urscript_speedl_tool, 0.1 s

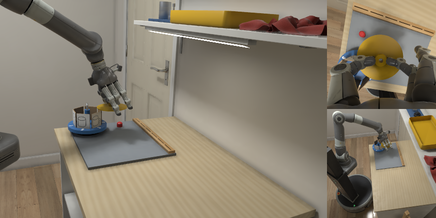R -206 383 1279, 30 95 13, 61 -8 -79, 26, tips 0 -27 157, 30 96 176, 0 22 159, -30 97 175. Base. Camera 541, 2 29 96, 100 -5 0

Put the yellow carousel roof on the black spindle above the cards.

speedl(in_tool([-0.107, -0.153, -0.094, 0.00, 0.00, 0.00]), a=5)
rq_move(237)
set_thumb([0.000, 0.011, 0.000])
set_index([0.000, 0.000, 0.000])
set_middle([0.000, -0.013, 0.000])
set_ring([0.000, -0.013, 0.000])
set_base([0.000, 0.000, 0.00])
